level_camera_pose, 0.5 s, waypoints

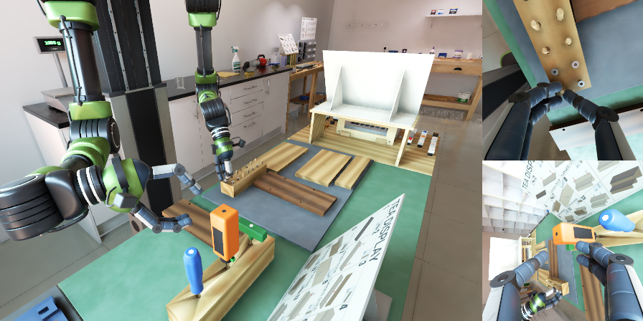R -100 287 379, 82 53 22, -39 80 -46, 41, tips 0 -30 145, 12 28 147, -12 28 147. L -63 463 763, 0 100 0, 45 0 -89, 0, tips 0 9 144, 12 -10 146, -12 -7 145. Base. Camera 534, -1 46 89, 100 1 0
R475572345582553522461580454041t500500500i500500500m500500500 L484616441500600500545500411000t500500500i500500500m500500500 B500500500

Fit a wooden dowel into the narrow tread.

L484612441500600500545500411000t500499500i500504499
